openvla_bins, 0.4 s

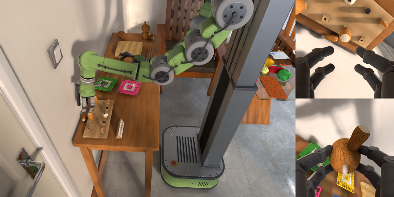R -149 -195 1155, -92 -7 37, 6 -100 -4, 38, tips 20 -26 144, 18 28 146, -18 26 146, -18 -26 146. L -305 40 1006, -24 78 58, 49 62 -62, 38, tips 19 27 146, 18 -27 147, -18 -27 147, -18 27 147. Base. Camera 1643, 2 -72 -70

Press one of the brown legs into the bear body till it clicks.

128 128 128 128 128 128 47 128 128 128 128 128 128 128 128 128 128 128 128 127 147 146 128 128 128 77 128 128 128 128 128 128 128 128 128 128 128 128 128 128 128
